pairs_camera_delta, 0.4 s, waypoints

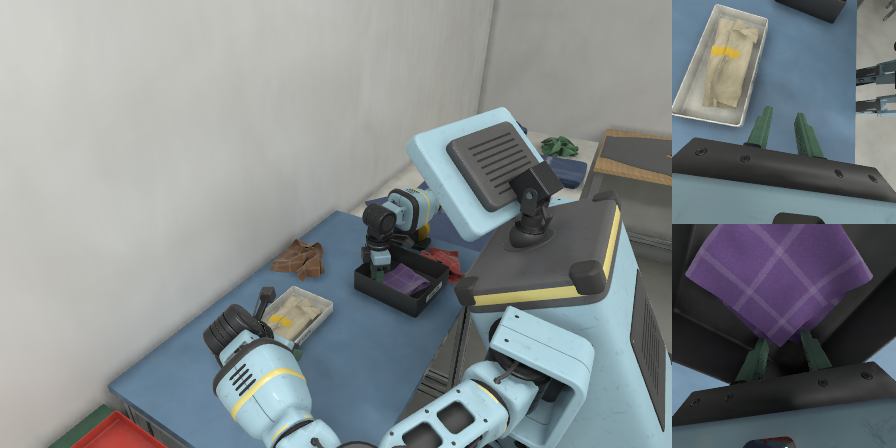R 118 166 1309, 1 87 49, 15 49 -86, 46. L -97 259 912, 36 39 85, 84 27 -48, 32. Base. Camera 821, -1 -86 -50

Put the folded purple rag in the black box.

R: position x=+0 y=+4 z=+2 rotation rx=+0.0 ry=+0.1 rz=+0.1 | L: position x=+0 y=+0 z=+0 | base forward=+0 left=+0 turn_left=+0.0
